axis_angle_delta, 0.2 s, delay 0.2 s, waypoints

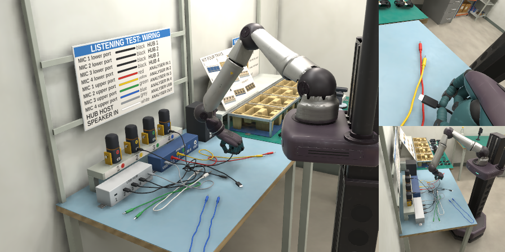R 363 -243 39, 1 -17 -98, -100 -6 0, 0, tips 17 38 106, 19 52 108, 7 45 63, -10 43 56, -22 42 51. Base. Camera 123 1210 729, 26 -90 -35, -96 -27 -4

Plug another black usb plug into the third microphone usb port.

position: 5.9 4.8 7.0; rotation: 0.00 0.00 1.00 13.4; thumb: 0.1 0.9 -0.5; index: 0.2 -0.9 -0.6; middle: 0.0 -0.1 0.0; ring: 0.0 0.0 0.0; little: 0.1 -0.1 0.1
base: 0.0 0.0 0.0
